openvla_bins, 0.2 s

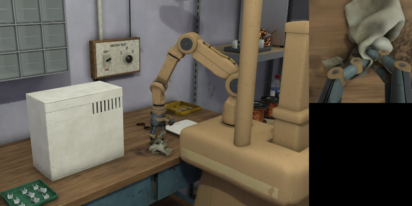R 17 154 1410, 0 96 28, -75 19 -64, 0, tips 0 6 119, 10 15 121, -10 12 124. Camera 578, 0 -96 -28

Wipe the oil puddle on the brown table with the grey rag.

128 128 128 128 128 128 31 128 100 138 128 137 131 128 148 134
